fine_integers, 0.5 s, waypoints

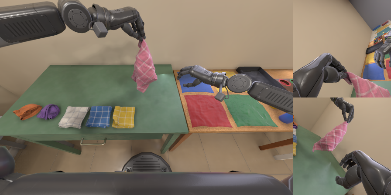R 465 -189 1042, 37 44 -82, 53 62 57, 34, tips 15 22 124, 21 71 126, 4 72 126, -12 72 122, -28 73 109. L 521 19 1236, 35 -47 -81, -43 69 -59, 0, tips 15 -41 126, 21 -53 126, 4 -48 125, -12 -46 121, -28 -49 109. Base. Head 0 52. Camera 74 -2 1417, 60 0 -80, 0 -100 0
46472,-18942,104220,9747,26373,8315,3424,1492,2216,12417,2088,7116,12570,406,7165,12552,-1233,7164,12176,-2787,7325,10890,52091,1930,123565,-7877,26854,-8584,0,1470,-4091,12557,2101,-5278,12637,365,-4811,12503,-1245,-4648,12114,-2800,-4867,10903,0,0,0,-8,9066

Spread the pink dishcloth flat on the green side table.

46531,-18926,104203,9746,26376,8311,3410,1509,2187,12414,2085,7021,12568,409,7170,12549,-1230,7169,12172,-2782,7343,10890,51291,1930,123365,-3334,28854,-8722,0,1927,-7481,10900,1924,-3277,11765,502,-4017,12021,-1245,-4642,12115,-2791,-4863,10904,-16,-15,2,-9,9065
